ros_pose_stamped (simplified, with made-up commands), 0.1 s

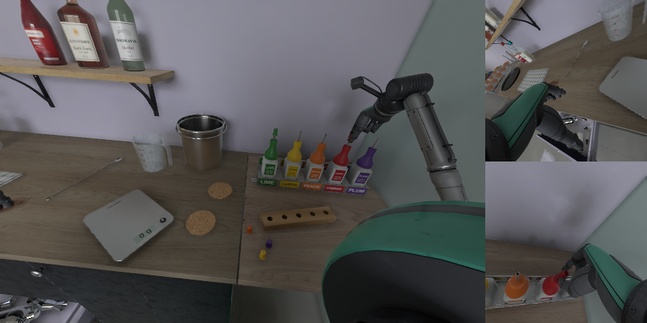R 336 -696 232, 17 6 -98, 42 -91 2, 5, tips 14 32 124, 17 60 125, 7 45 63, -10 43 56, -22 42 51. L 572 207 154, 0 0 -100, -100 0 0, 96, tips 15 12 123, 21 -106 124, 4 -106 125, -13 -107 122, -28 -104 102. Base. Head -36 29. Camera 122 -53 473, 66 -51 -56, -58 -81 6
right_pose: {position: {x: 0.3363, y: -0.6964, z: 0.2324}, orientation: {x: -0.972, y: -0.218, z: -0.091, w: 0.008}}
right_gripper: {position: 0.0051}
right_thumb: {thumb_x: 0.0136, thumb_y: 0.0322, thumb_z: 0.1237}
right_index: {index_x: 0.0167, index_y: 0.0597, index_z: 0.1254}
right_middle: {middle_x: 0.0068, middle_y: 0.0449, middle_z: 0.0625}
right_ring: {ring_x: -0.0098, ring_y: 0.0430, ring_z: 0.0559}
right_little: {little_x: -0.0218, little_y: 0.0417, little_z: 0.0510}
left_pose: {position: {x: 0.5717, y: 0.2071, z: 0.1535}, orientation: {x: 0.707, y: -0.707, z: -0.001, w: 0.001}}
left_gripper: {position: 0.0960}
left_thumb: {thumb_x: 0.0151, thumb_y: 0.0120, thumb_z: 0.1231}
left_index: {index_x: 0.0211, index_y: -0.1057, index_z: 0.1242}
left_middle: {middle_x: 0.0040, middle_y: -0.1062, middle_z: 0.1253}
left_ring: {ring_x: -0.0126, ring_y: -0.1069, ring_z: 0.1215}
left_little: {little_x: -0.0281, little_y: -0.1044, little_z: 0.1022}
base: {forward: 0.0000, left: 0.0000, turn_left: 0.000}
head: {pan: -0.623, tilt: 0.504}

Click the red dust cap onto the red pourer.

right_pose: {position: {x: 0.3365, y: -0.6965, z: 0.2355}, orientation: {x: -0.972, y: -0.218, z: -0.091, w: 0.008}}
right_gripper: {position: 0.0135}
right_thumb: {thumb_x: 0.0146, thumb_y: 0.0256, thumb_z: 0.1237}
right_index: {index_x: 0.0162, index_y: 0.0667, index_z: 0.1254}
right_middle: {middle_x: 0.0068, middle_y: 0.0444, middle_z: 0.0665}
right_ring: {ring_x: -0.0098, ring_y: 0.0425, ring_z: 0.0580}
right_little: {little_x: -0.0218, little_y: 0.0412, little_z: 0.0530}
left_pose: {position: {x: 0.5715, y: 0.2074, z: 0.1534}, orientation: {x: 0.707, y: -0.707, z: -0.001, w: 0.001}}
base: {forward: 0.0000, left: -0.0001, turn_left: 0.000}
